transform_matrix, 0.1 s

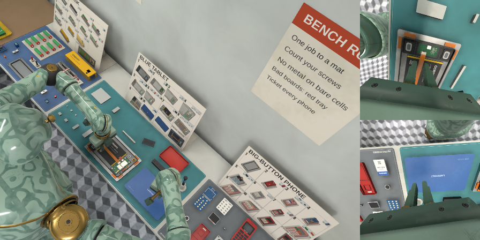R 404 -324 86, 0 0 -100, -16 99 0, 13. L 396 42 33, 0 0 -100, 100 -1 0, 18. Base. Camera 57 -499 1282, 48 27 -84, 68 -72 15
right matrix: -0.986 -0.165 -0.003 0.404 -0.165 0.986 0.000 -0.324 0.003 0.000 -1.000 0.086; gripper: 0.013
left matrix: 0.013 1.000 0.002 0.396 1.000 -0.013 0.000 0.042 0.001 0.002 -1.000 0.033; gripper: 0.018
base: 0.000 0.000 0.000

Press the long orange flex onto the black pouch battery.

right matrix: -0.986 -0.165 -0.003 0.404 -0.165 0.986 0.000 -0.324 0.003 0.001 -1.000 0.086
left matrix: 0.012 1.000 0.001 0.392 1.000 -0.012 0.001 0.004 0.001 0.001 -1.000 0.034
